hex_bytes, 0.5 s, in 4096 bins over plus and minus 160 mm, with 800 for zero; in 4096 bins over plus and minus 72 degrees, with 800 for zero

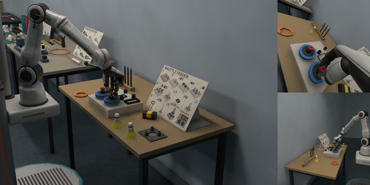R -169 744 2024, 0 100 0, 45 0 89, 22, tips 21 44 176, 33 86 178, 9 87 178, -14 57 86, -30 57 78. Base. Camera 875, 0 35 94, 100 0 0

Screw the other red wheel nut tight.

8037FC802801803AD9F4D80D8367EF7FC7F07FB7F67E87F87F680E7C77F68137CC800800800
